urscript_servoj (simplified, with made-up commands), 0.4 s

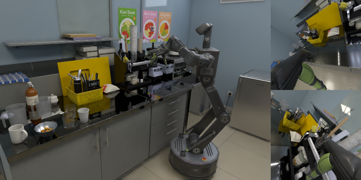R joints 79 71 -69 110 58 -52 32, 561 -320 328, 35 -2 -94, 91 21 34, 66, tips 15 -8 124, 15 102 125, 6 43 74, -10 40 66, -22 39 60. L joints 108 62 -78 125 80 -91 62, 427 226 391, 0 0 -100, -100 0 0, 96, tips 15 12 123, 21 -106 124, 4 -106 125, -13 -107 122, -28 -104 102. Torso joints 478. Base. Camera 371 1801 707, 15 -93 -33, -99 -17 2
right: servoj([1.3765, 1.2450, -1.1999, 1.9169, 1.0147, -0.9150, 0.5579])
right: rq_move(81)
right: set_thumb([0.015, -0.008, 0.124])
right: set_index([0.015, 0.102, 0.125])
right: set_middle([0.006, 0.043, 0.074])
right: set_ring([-0.010, 0.040, 0.066])
right: set_little([-0.022, 0.039, 0.060])
left: servoj([1.8872, 1.0852, -1.3631, 2.1785, 1.3987, -1.5859, 1.0755])
left: rq_move(0)
left: set_thumb([0.015, 0.012, 0.123])
left: set_index([0.021, -0.106, 0.124])
left: set_middle([0.004, -0.106, 0.125])
left: set_ring([-0.013, -0.107, 0.122])
left: set_little([-0.028, -0.104, 0.102])
set_torso([0.478])
set_base([0.000, 0.000, 0.0000])

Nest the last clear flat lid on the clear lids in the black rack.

right: servoj([1.3790, 1.2660, -1.1950, 1.9475, 1.0137, -0.9195, 0.5697])
right: rq_move(80)
right: set_index([0.015, 0.101, 0.125])
right: set_middle([0.006, 0.044, 0.073])
right: set_little([-0.021, 0.039, 0.059])
left: servoj([1.8980, 1.0989, -1.3539, 2.2052, 1.4098, -1.5956, 1.0879])
set_base([-0.042, 0.006, -0.0688])
